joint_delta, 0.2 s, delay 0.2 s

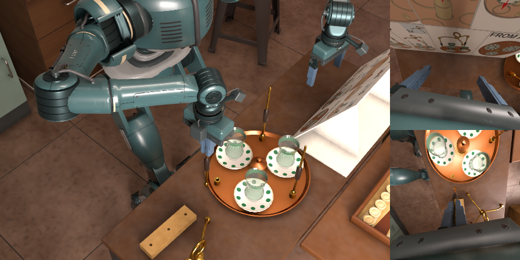R joints 114 46 -108 113 -75 84 -37, 412 -184 204, 0 -1 -100, 99 17 0, 5. L joints 83 71 -85 121 -93 91 50, 378 302 131, -1 1 -100, 0 -100 -1, 110. Torso joints 328. Base. Camera 937 -657 1119, -49 41 -77, 64 76 -1

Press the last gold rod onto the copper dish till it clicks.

R480435513502495475566495
